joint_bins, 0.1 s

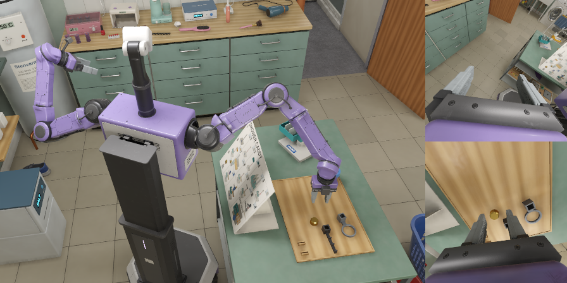R joints 129 36 -70 96 65 -54 65, 160 -692 116, -4 -1 -100, 33 -95 -1, 44. L joints 146 126 87 121 74 124 -63, 316 452 419, 61 -50 -62, -57 -82 10, 94. Torso joints 832. Base. Camera -881 -658 1419, 65 28 -70, 36 -93 -3

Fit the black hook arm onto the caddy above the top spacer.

125 137 128 121 125 134 116 120 128 128 128 128 128 128 128 255 128 128 128 128
